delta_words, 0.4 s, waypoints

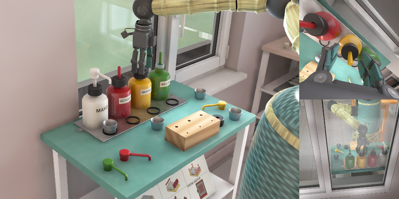R -4 576 1390, 0 100 0, 36 0 93, 65. Camera 751, 2 46 89, 100 -5 0

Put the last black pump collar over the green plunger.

R right 68 up 20 near 32 ccw 13 open 3
